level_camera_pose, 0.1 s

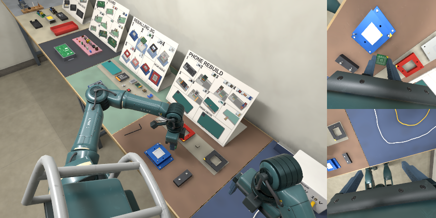R 240 618 213, 0 100 0, 59 0 -81, 110. L 55 824 557, 1 100 0, 28 -1 96, 30. Base. Camera 890, 1 73 68, 100 -1 0
R560655303500600500559500419110 L514706389501600500528499596030 B500500500

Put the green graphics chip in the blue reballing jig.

L504706386501600500558499581021
